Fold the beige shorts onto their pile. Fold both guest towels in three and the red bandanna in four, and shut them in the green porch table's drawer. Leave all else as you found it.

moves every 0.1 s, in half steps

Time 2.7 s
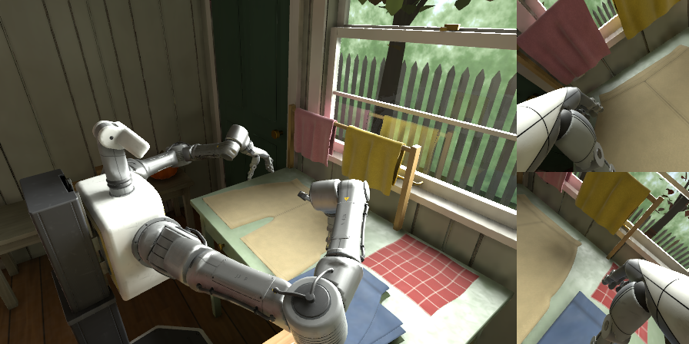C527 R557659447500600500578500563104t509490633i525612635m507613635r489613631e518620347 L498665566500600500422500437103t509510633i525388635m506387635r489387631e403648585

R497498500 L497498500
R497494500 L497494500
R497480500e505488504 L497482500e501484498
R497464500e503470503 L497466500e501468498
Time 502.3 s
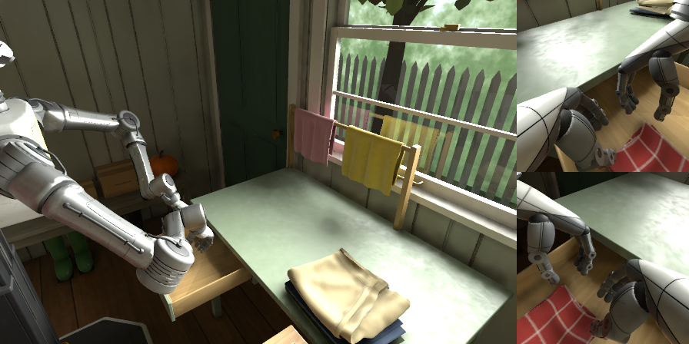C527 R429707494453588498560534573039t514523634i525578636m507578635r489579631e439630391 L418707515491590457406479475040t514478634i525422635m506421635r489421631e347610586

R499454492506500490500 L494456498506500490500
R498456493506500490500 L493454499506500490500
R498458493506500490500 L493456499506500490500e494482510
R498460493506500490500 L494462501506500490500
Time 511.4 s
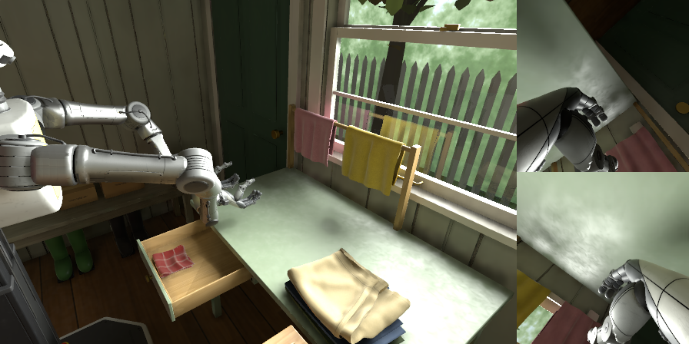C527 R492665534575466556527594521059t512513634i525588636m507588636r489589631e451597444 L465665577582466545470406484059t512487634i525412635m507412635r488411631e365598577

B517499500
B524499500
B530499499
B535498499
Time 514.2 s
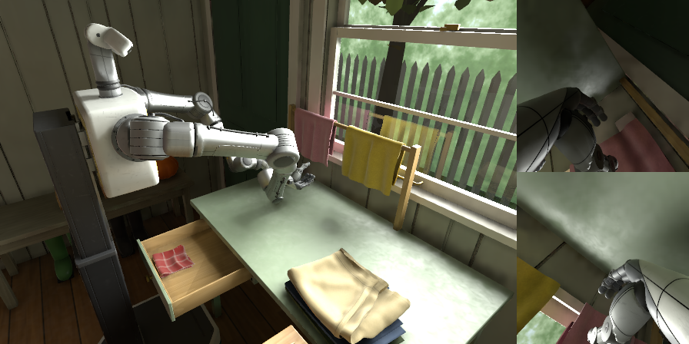C527 R554665569576466556527594520059t512513634i525588636m507588636r489589631e512597478 L527665611583466545470406484059t512487634i525412635m507412635r488411631e427598612

R502498504501500498500t500499500i500501500m500501500r500501500 L502498504501500498500t500501500i500499500m500499500r500499500
R505498509504500495500i500502500m500502500r500502500 L505498509502500494500m500498500
R508498512504500495500t500498500 L506500515502500494500t500501500i500498500r500498500
R510498516504500495500m500502500 L506500518504498495500t500501500
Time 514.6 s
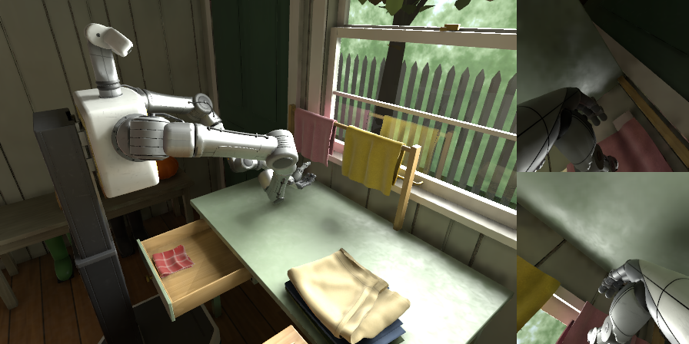C527 R555665571575463555529593522061t512512634i525590636m507590636r489590631e511599480 L528665614582463544467407483061t512488634i525410635m507410635r488410631e427600612

R512498517502502494500i500501500r500501500 L507498519504498495500t500502500m500499500
R513498519502502494500t500498500i500502500m500502500r500502500 L510498522502500494500i500499500m500499500r500499500
R515498520504500495500 L512498523502500494500t500502500i500499500m500498500r500499500
R515500520504500495500t500498500i500502500m500502500r500502500 L512500523502498494500i500498500r500498500
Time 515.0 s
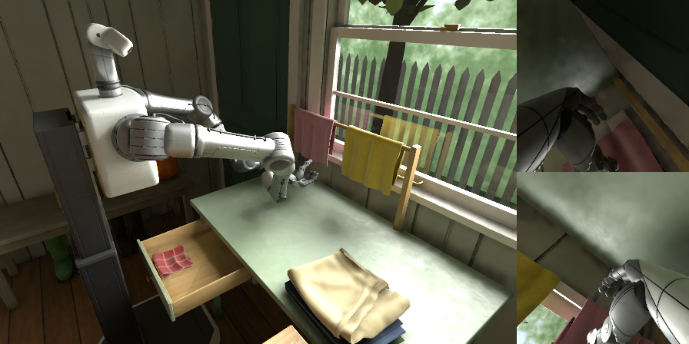C527 R558665575574459553533591524065t512510634i525591636m507592636r489592631e509602483 L531666619580459544464409480064t512489634i525409635m507409635r488408631e426602611

R515500520504500495500 L513498522504500495500t500502500m500498500
R516498521504500495500t500498500i500502500m500502500r500502500 L513498522504500495500i500498500r500498500
R515496520504500495500 L513498522502498494500
R514496517502500494500 L515498520502498494500m500499500
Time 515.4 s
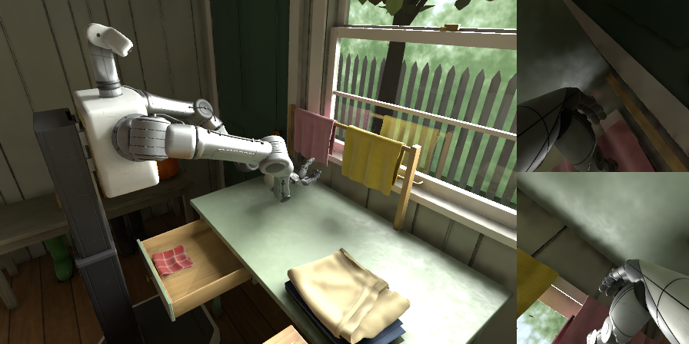C527 R562665580572454552537589527069t512509634i525593636m507594636r489594631e505607487 L534666624577454544460411478068t512491634i525407635m507407635r488406631e427606609

R517498517e481528513 L517498517
R520498514500500500500e484528507 L518498515
R521496512 L520498514
R520496514 L523496514
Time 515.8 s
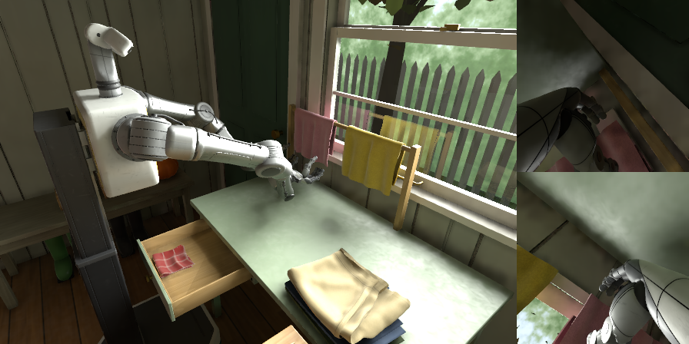C527 R567665584572453551538588527069t512508634i525594636m507594636r489594631e503611489 L539666628576453544459412477068t512491634i525407635m507406635r488406631e428608606

R521496515 L524496515
R521498515 L521498515
R517498514 L520498514
R517496511 L518496513e505528475
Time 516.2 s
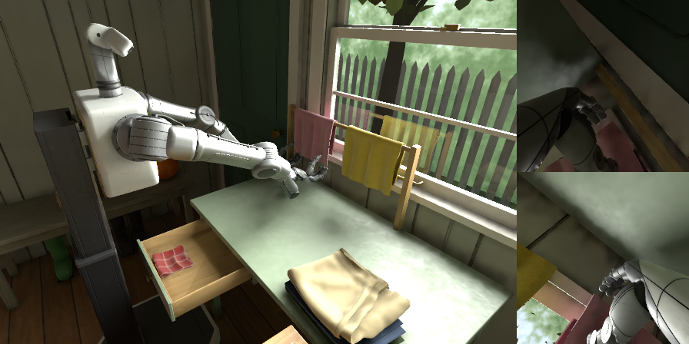C527 R572665587572453551538588528069t512508634i525594636m507594636r489594631e499614493 L544666631576453544459412477068t512491634i525407635m507406635r488406631e430611602

R512494510 L516496508e502530476
R509494505 L509496508e501526480
R503496503
L498496499
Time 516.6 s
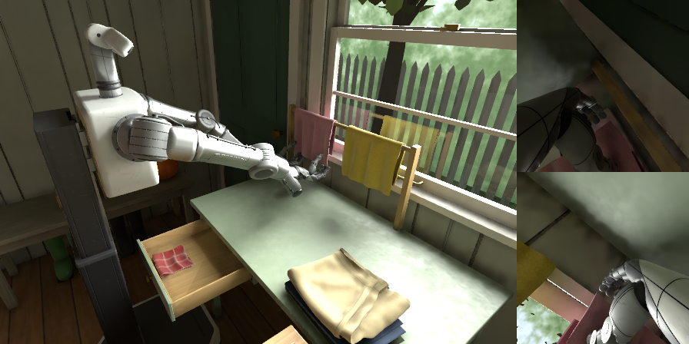C527 R574665589572453552538588527069t512508634i525594636m507594636r489594631e497616495 L547665633576453544459412477068t512491634i525407635m507406635r488406631e430615599

hold
hold
hold
hold
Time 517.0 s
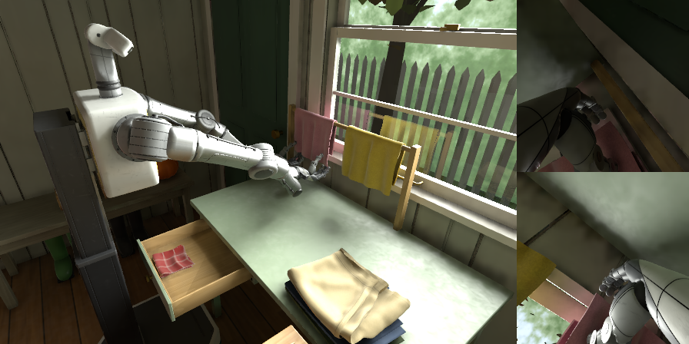C527 R574665590572453552538588527069t512508634i525594636m507594636r489594631e497616495 L547666633577453544459412477068t512491634i525407635m507406635r488406631e430615599

R497496495
R497494495 L495496496
R497494495
hold
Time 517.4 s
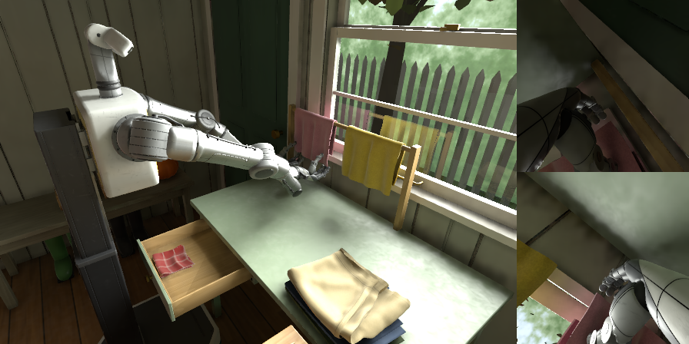C527 R574665589572453552538588527069t512508634i525594636m507594636r489594631e497615495 L547666633577453544459412477068t512491634i525407635m507406635r488406631e430615599

hold
hold
R497496497t500502500i500497500m500497500r500497500 L496494499i500501500r500503500
R498494499t500504500m499498500r500495500 L497492497t500494500i499505500m500502500r500506500
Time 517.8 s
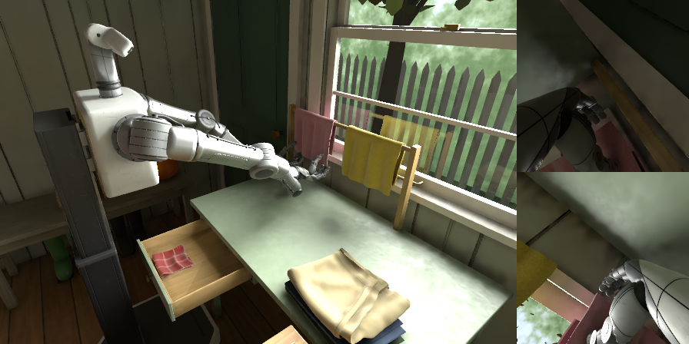C527 R574665589572453552538588527069t512509634i525593636m507593636r489594631e497615495 L547665633577453544459412477068t512491634i525407635m507406635r488407631e430615599

R498492499t501518498i499490499m499495499 L498492499t500499500i500502500r500501500
R497492497t500501500i500499500m500498500r500499500 L498492499t500497500i500504500m500505500r500502500
R498492496t500499500i500498500m500495500r500497500 L498492499t501497500i500504500m500505500r500503500
R498492499t500498500i500498500m500495500r500495500 L498492499i500505500m500505500r500505500
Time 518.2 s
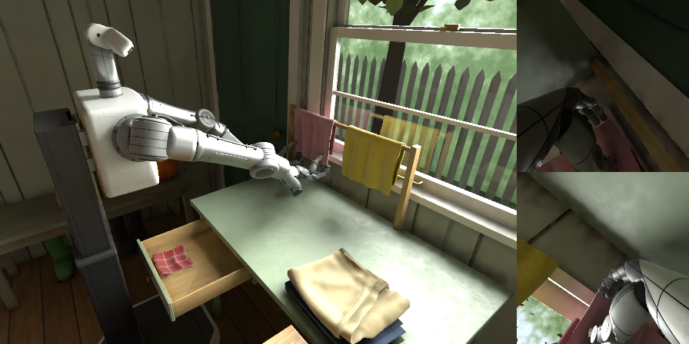C527 R575664589572453552538588527058t513515634i525588635m506589635r489590631e498615495 L547665633577453544459412477059t512487634i525412635m507411635r488411631e430614600

R498492499t501504500i500495500m500495500r500495500 L498492499t501496500i500505500m500505500r500505500
R498492499t501510499i500495500r500494500 L498492499t501496500i500505500m500505500r500505500
R498492499t502523496i499488499m500494499r500495500 L498492499t501496500i500504500m500505500r500504500
R498490499t500499500i500498500m500498500r500498500 L498492499t501496500i500504500m500505500r500505500
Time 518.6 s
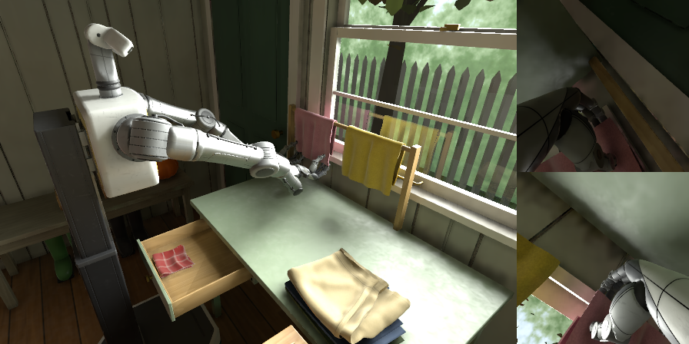C527 R575663590572453552538588527039t515527633i524580635m506583635r489582631e498614495 L548664634577453544459412477048t513482634i525418635m507417635r488417631e430614600

Rt499496501i501498500m500496500r500497500 L498492499t501496500i500504500m500504500
R498492499t499503500i500496500r500495500 Lt501496500
Rt502522495i499488498m500494499r500494500 Lt501489498i500506499m500504499r500504500
R497494497t502527492i499485496m500494498 L496496499t502477494i499513497m500508498r500506500
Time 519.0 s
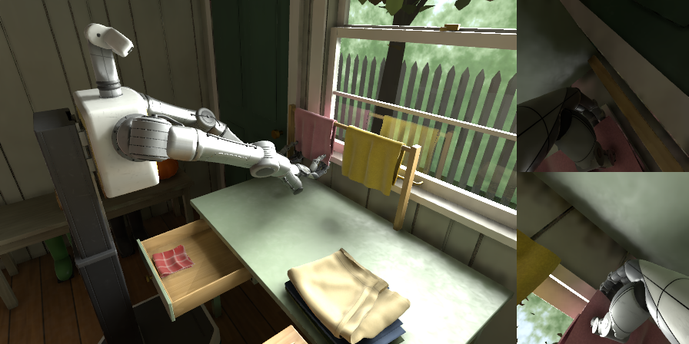C527 R575662590572453552538588527026t516533632i524573635m506578635r489577631e498614495 L548663634577453544459412477037t514476634i525423635m507422635r488421631e431613600

Rt501516496i500491498m500494499r500495500 Lt503471491i499516496m499510497r500507500
Rt498501501i500498500r500495500 L497496497t501480494m499508498r500506500
Rt498495503r500495500 Lt499493498i499506499m500505499r500506500
R498498496t498495503i500500501r500496500 Lt498499501i500503500m500503500r500505500
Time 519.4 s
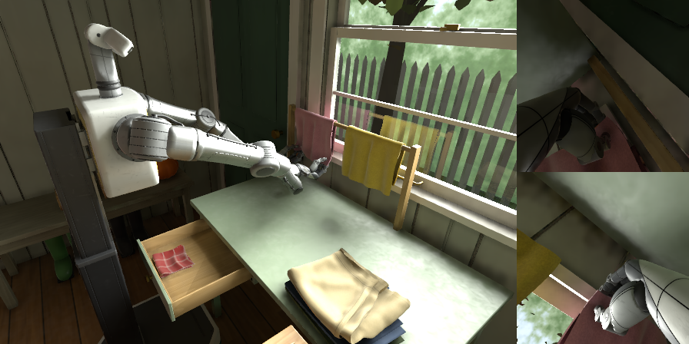C527 R575662590572453552538588527008t518544630i524565633m506572634r489571631e498613495 L548663634577453544459412477002t518453628i524436632m506433632r488430631e431613600

R498498499t498498501m500498501r500496500 L498498499t498499501i500504500m500503501r500505500
Rt499502499i500498500m500497500 Lt498499501r500504500
R497498497t499502499r500497500 Lt498501501i500503500m500502501r500504500
Rt499499501i500500501m500499500 Lt498504502i500502501r500504500
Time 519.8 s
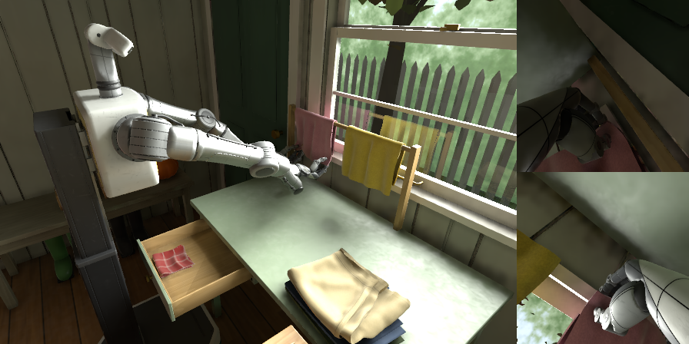C527 R576662590572453552538588527007t518544631i524564633m506570634r489567631e498614495 L548663634577453544459412477002t518455630i524437633m506435634r489436632e431614600

Rt499503500i500497500m500498500 Lt498502501i500502500m500502500
Rt500512496i499492498m500496499r500499500 Lt499501501r500503500
Rt502523490i499486495m500492498r500498500 Lt500493498i499505498m500503499
R498496499t502521490m500493498 L498498499t500489496i499507498m500504499
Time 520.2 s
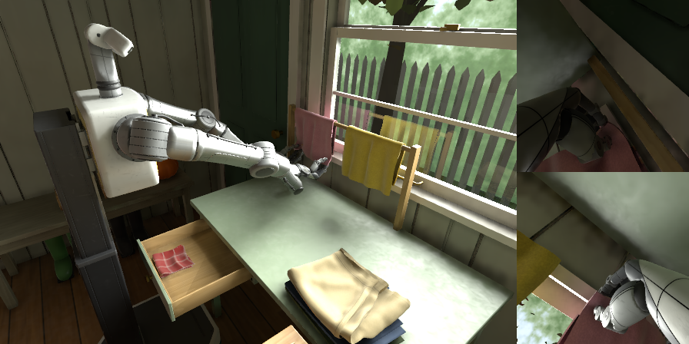C527 R576662590572453552538588527001t518546631i524562634m506565633r489565631e498614495 L548663634577453544459412477002t518456631i524439634m506437634r489439632e431614600

Rt503527486i498483493m500492498r500497500 Lt502480491i498513496m500507498r500501500
Rt503527485i497482492m500493497 Lt503473486i498517493m500509497
R498498496t503527486r500497500 Lt503473487r500502500
Rt503529484i497480491m499492497 Lt503470484i497519491m500509496r500502500
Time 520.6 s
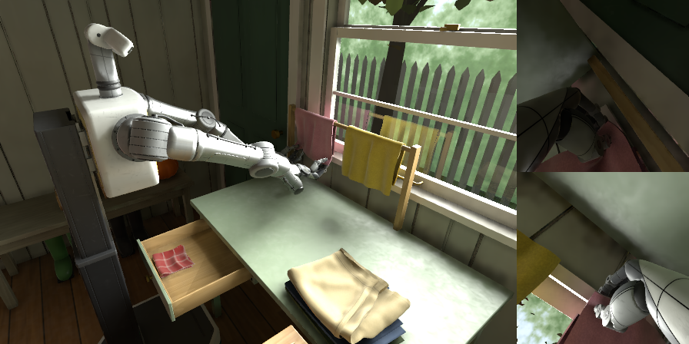C527 R576662590572453552538588527000t518548631i524563634m507563633r489562631e497615495 L549663634577453544459412477000t518455631i525440634m506439634r489441632e431614599

Rt503529484i497479491 Lt503470484m500511496r500503500
Rt503529484m499491497r500499500 Lt503469483i496521491
Rt503529484i499478491 Lt503469483m499511495
R497496497t503529483i503478491r500499500 L497498497t504469483m499512495r500502500
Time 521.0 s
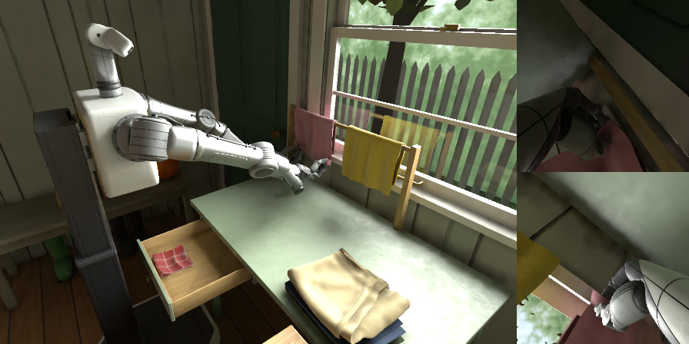C527 R576662590572453552538588527000t518548631i518562634m505561633r489560631e497615496 L549663634577453544459412477000t518454631i528442634m507439635r489443632e431614599

Rt503529483i504478491 Lt504468483m499513494
Rt503529483i502477490m501493497r500499500 Lt504468483i490516493m499514494r500502500
Rt503528484m500490495r500498500 Lt504468482i490517492
Rt503527484i496477489 Lt504468482i494520490m498515493r500501500
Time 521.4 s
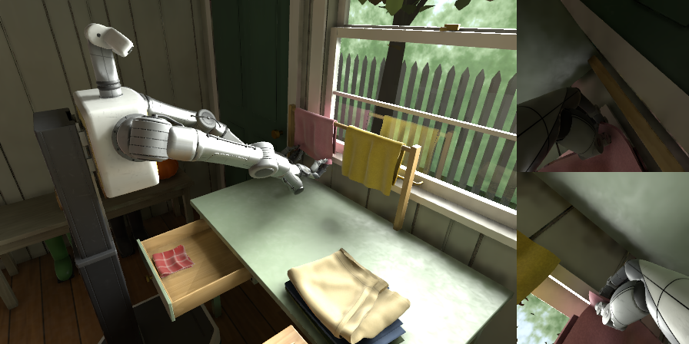C527 R576662590572453552538588527000t519551630i520563635m506561634r489559631e497615496 L549664634577453544459412477000t518453632i523440635m508438636r489445632e431615599

Rt503527484i501475489m500491496 Lt504468482i498524489r500501500
Rt503527484 Lt504468482m498516493
Rt503527484 Lt504468482
Rt503527484i496477489 Lt504467482
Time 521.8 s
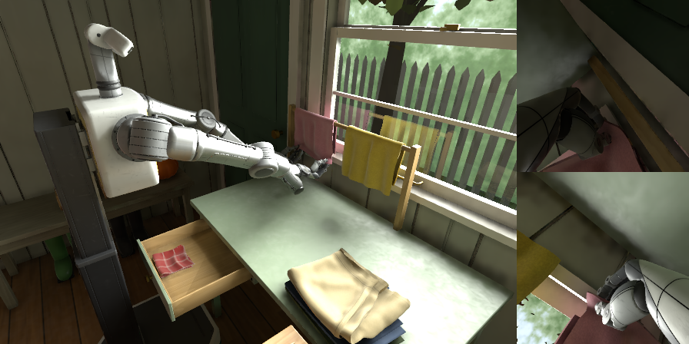C527 R576662590572453552538588527000t519551630i525562635m506561634r489558631e497615496 L549664634577453544459412477000t518453632i523441635m506440636r489446632e431615599

Rt503527484 Lt504467481i497524488r500501500
Rt503527484 Lt504467481
Rt503527484 Lt504467481
Rt503527484 Lt504467481
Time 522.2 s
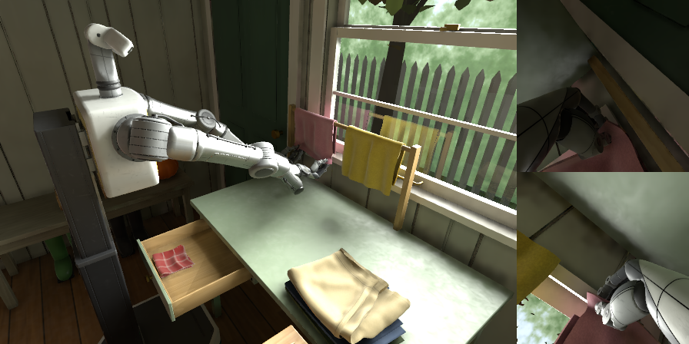C527 R576662591572453552538588527000t519552630i525562635m506561634r489558631e497615496 L549664634577453544459412477000t518453632i525441636m506440636r489447632e431615599

Rt503527484 Lt504467481
Rt503527484 Lt504467481
Rt503527484 Lt504467481
R492494494t503527484 L491492495t504467481
R488490490499500502500t503527484 L485488493500500503500t504467481
R482488487497500503500t503527484 L481486489t504467481
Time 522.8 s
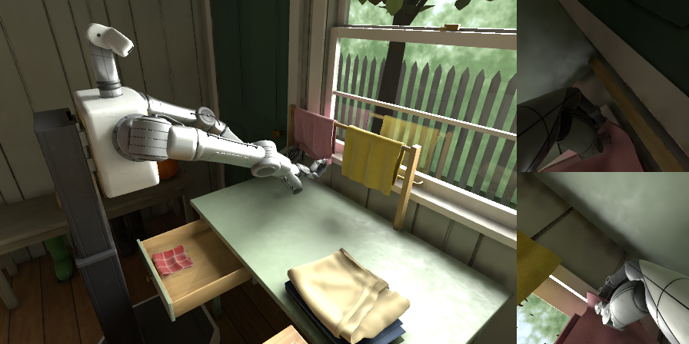C527 R575662590572454552537589527000t519552630i525562635m506561634r489558631e499613494 L547662633577454544460411477000t518453632i525441635m506440636r489447632e430612601

R477486486t503527484 L477486486499500502500t504467481
R477484484499500502500t503527484 L477484484497500503500t504467481
R477482484499500502500t503527484 L474482484t504467481
R474482484499500502500t503527484 L474480484499500502500t504467481
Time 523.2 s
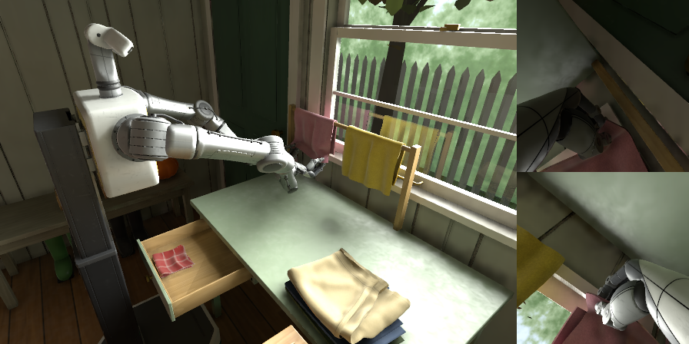C527 R570659587573456553535590525000t519552630i525562635m506561634r489558631e504607490 L542660630578456545462410478000t518453632i525441635m506440636r489447632e428607608

R473484483499500502500t503527484 L473480483t504467481
R476482482499500502500t503527484 L473480483499500502500t504467481
R474480484499500502500t503527484 L473480483499500502500t504467481
R474480484499500502500t503527484 L473478483499500502500t504467481e496474515
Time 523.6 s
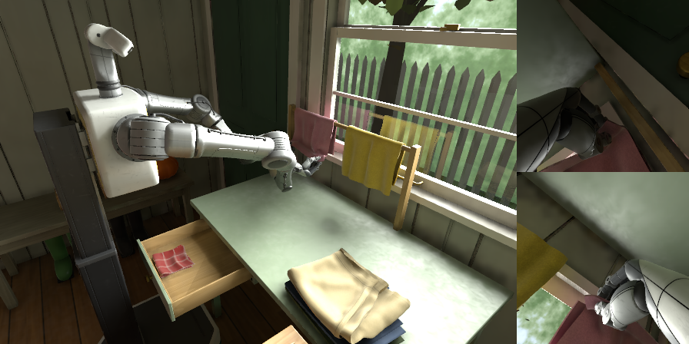C527 R565656583574459553534591524000t519552630i525562635m506561634r489558631e508602485 L537656627579459545464409480000t518453632i525441635m506440636r489447632e425601613

R476480482499500502500t503527484 L474478484499500502500t504467481
R477474484497500503500t503527484 L476472485500500503500t504467481
R477466484497500503500t503527484 L474466484499500504500t504467481
R474460484499500504500t503527484 L474458484496500505500t504467481
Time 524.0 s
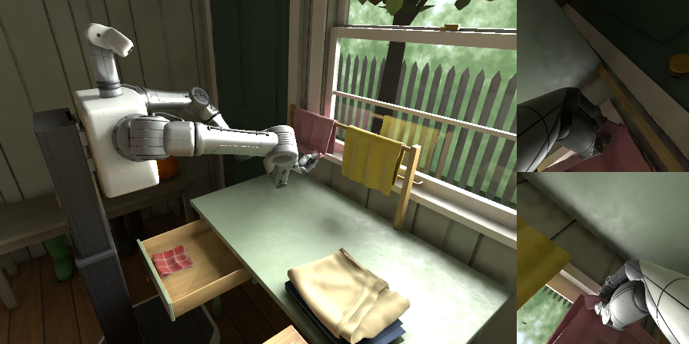C527 R561651580575461554531592522000t519552630i525562635m506561634r489558631e512595481 L532651624580461545466408480000t518453632i525441635m506440636r489447632e422594618

R474458484498500506500t503527484 L474456484496500505500t504467481
R474454484496500505500t503527484 L474454484497500503500t504467481
R474454484497500503500t503527484 L474454484497500503500t504467481
R474450484497500503500t503527484 L476452482498500506500t504467481
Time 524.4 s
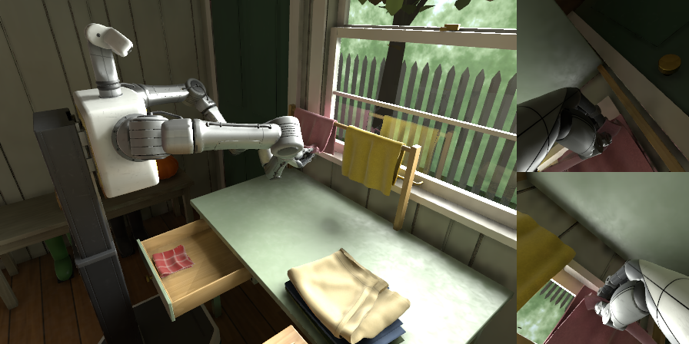C527 R555641577576466555527594520000t519552630i525562635m506561634r489558631e515586476 L526641620582466546470406483000t518453632i525441635m506440636r489447632e419585622

R476450485496502505500t503527484 L477450484498500506500t504467481
R477448486496502505500t503527484 L479448485497500503500t504467481e492456509
R480446486497500503500t503527484e505454491 L479448488497500503500t504467481e492452509
R482446487499500504500t503527484 L482446487496500505500t504467481m499516492
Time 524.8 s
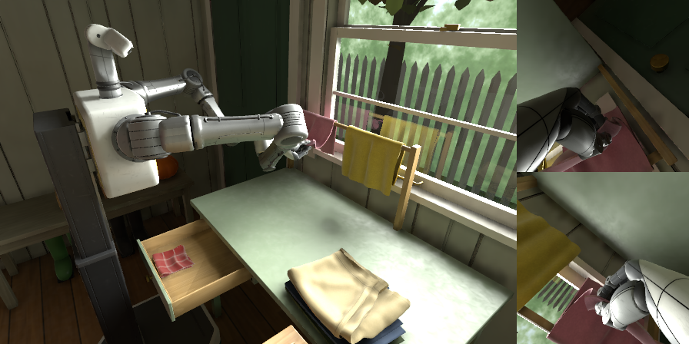C527 R550630574577470556524595517000t519552630i525562635m506561634r489558631e517576473 L522630617583470547474405485000t518453632i525441635m506440636r489447632e416574625

R485446490498500506500t503527484 L485444490496498505500t504467481
R490442494496500505500t503527484 L491442492498498506500t504467481
R494434495496500505500t503527484 L495434496498500506500t504467481m501513493
R495428496496502505500t503527484 L497428497496500505500t504467481
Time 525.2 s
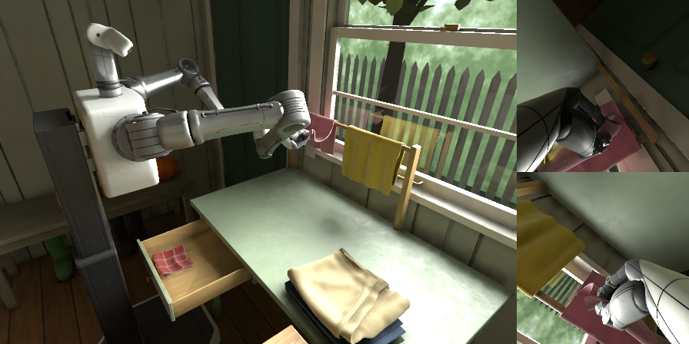C527 R549618572578475557520597515000t519552630i525562635m506561634r489558631e517565470 L520618616584475548479403488000t518453632i525441635m504442636r489447632e413563627

R496424499496502505500t503527484 L494422498496500505500t504467481
R497420497496500505500t503527484 L494420498498500506500t504467481e487434494
R497418497496500507500t503527484i496476489 L497418497498500506500t504467481r500501499
R498418496496500507500t503527484e486434491 L497420497496498505500t504467481
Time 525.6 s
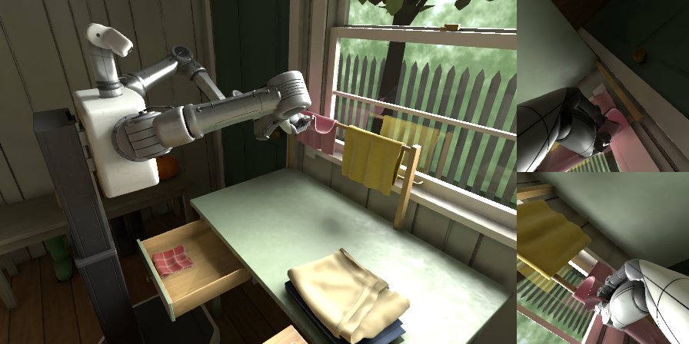C527 R548601572580480557516598512000t519552630i525562635m506561634r489558631e516552466 L520601616585480548482402490000t518452632i525441636m505442636r489448631e409549626

R497422497496500505500t503527484e485436493 L497422497496498505500t504467481
R497430497496500505500t503528484 L497428497496500507500t504467481
R497436497496500505500t503528484 L497434497496500507500t504467481
R497444497495500506500t503528484m500491496 L497444497496500505500t504467481
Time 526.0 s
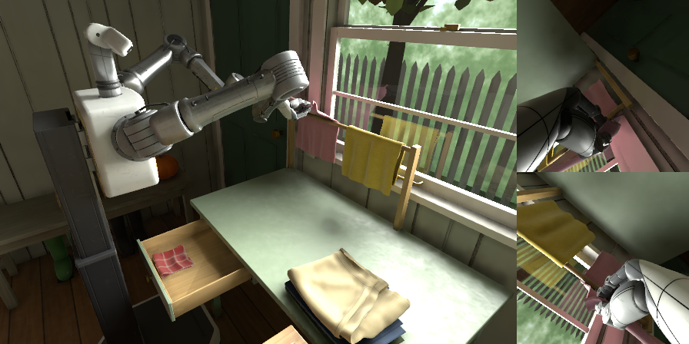C527 R548587572580485558512599509000t519552630i525562635m506561634r489558631e513539464 L519587616586485549487401493000t518452632i525441636m505442636r489448631e405536624

R497454497496500507500t503528484r500499500 L498454499496500505500t504467481m501513493
R497472497t503528484m500490495 L498472499t504467481
Rt503528484i495475489 Lt504467481
Rt503528483 Lt504467482
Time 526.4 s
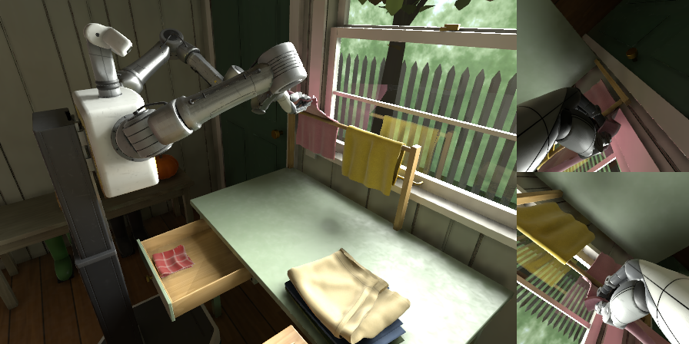C527 R548582572580488558510599507000t519552631i525562636m506561634r489557632e511534462 L520582615586487549489401494000t518452632i525441636m505442636r489448631e403532623

Rt503528483m500489495r500499500 Lt504467482
R498498499t503529483 Lt504467481
Rt503529483 Lt504467481
Rt503529483i495474488r500499500 Lt504467481
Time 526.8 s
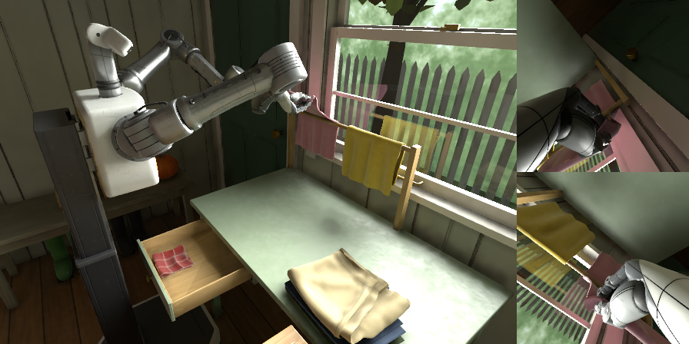C527 R548582572580488558510599508000t519552631i525562636m506561635r489557632e511534462 L520583615586487549489401494000t518452632i526441636m506441636r489448631e403532623

Rt503529483 Lt504467481
Rt503529483 Lt504467481
Rt503529483 Lt504467481
Rt503529483r500499499 Lt504467481
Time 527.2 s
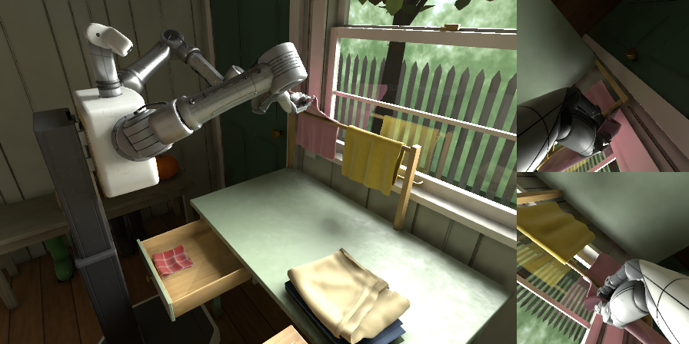C527 R548582572580488558510599508000t519552631i525562636m506561635r489557632e511534462 L520583616586487549489401494000t518452632i526441636m506441636r489448631e403532623

Rt503529483 Lt504467481
Rt503529483 Lt504467481
Rt503529483 Lt504467481
Rt503529483 Lt504467481
R498496499t503529483 L498494499t504467481
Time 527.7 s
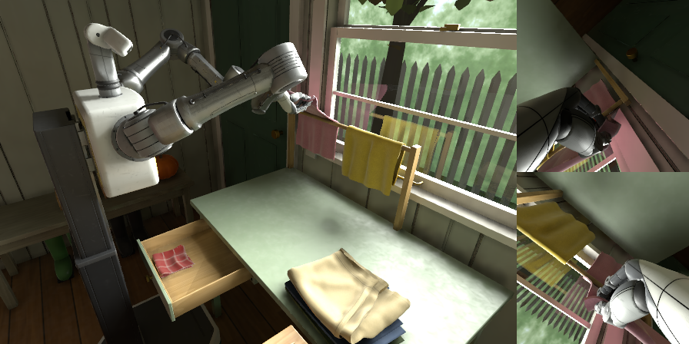C527 R548582572580488558510599508000t519552631i525562636m506561635r489556631e511534462 L520583615586487549489401494000t518452632i526441636m506441636r489448631e403532623

R500484500499500502500t503529483 L500482500499500502500t504467481
R502468501t503529483 L502468501497500503500t504467481
R503454500497500503500t503529483 L502454501497500503500t504467481
R503446500t503529483r500499500 L503444503499500504500t504467481
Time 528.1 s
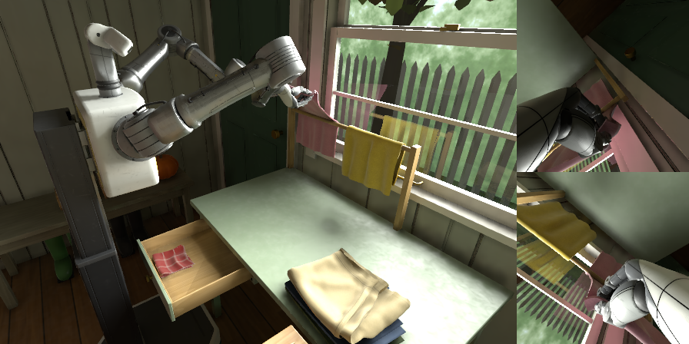C527 R549575573581490558508599506000t519552631i525562636m506561635r489556631e510531462 L521576616587490549491400495000t518452632i526441636m506441636r489448631e401528621

R506438502497502503500t503529483 L506438502t504467481
R507434504497502503500t503529483 L507434504497500503500t504467481e496462476
R506430505497500503500t503529483 L506430505497498503500t504467481
R507428504497500503500t503529483 L507428504497498503500t504467481
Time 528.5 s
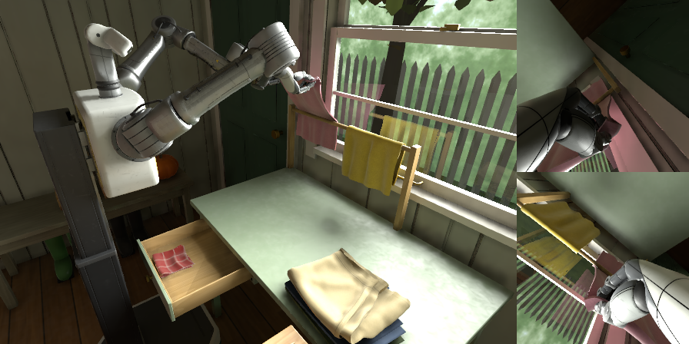C527 R551561574581493558506600504000t519552631i525562636m506561635r489556632e506523461 L523562618587493549494400497000t518452632i526441636m506441636r489448631e399519617

R507428504497500503500t503529483e476464506 L507430504497500503500t504467481
R507432504497500503500t503529482 L507432504497500503500t504467481
R506434502497500503500t503529482 L505434504499500504500t504467481
R506440502497500503500t503529482 L505438504t504467481
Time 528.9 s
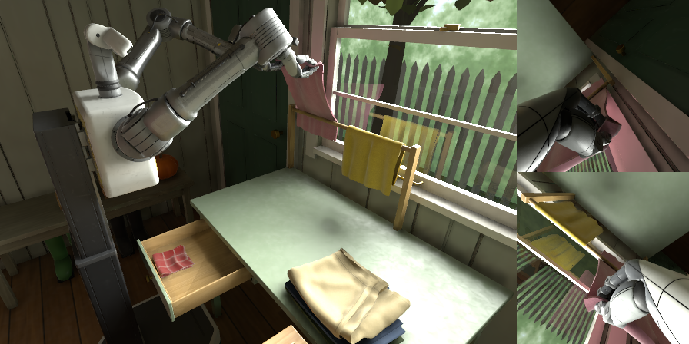C527 R553547575581496558504600502000t519552631i525562636m506561635r489556632e501515462 L524548619587496549497400498000t518452632i526441636m506441636r489448631e398512612

R503446503499500504500t503529483 L504446501499498502500t504467481
R503454503t503529483 L504452501499498502500t504467481
R504454501499500502500t503529483 L504454501499500502500t504467481e508482481
R503454500t503529482 L502454501499500502500t504467481
